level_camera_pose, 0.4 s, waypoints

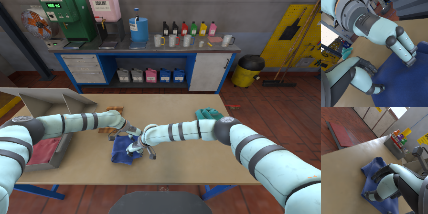R -128 638 263, 0 100 0, -100 0 0, 34, tips 13 16 105, 18 63 105, 3 63 105. L -132 639 349, 0 100 0, -100 0 0, 34, tips 13 -16 104, 18 -63 105, 3 -63 105. Base. Head 0 45. Camera 1503, 0 72 69, 100 0 0
R468659316500600500400500500034t500500500i500500500m500500500 L467660337500600500400500500034t500500500i500500500m500500500 B500500500 E500500

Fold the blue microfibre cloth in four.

R468660316500600500400500500029t500505499i500496499m500499500 L467660337500600500400500500033t500499500m500499501
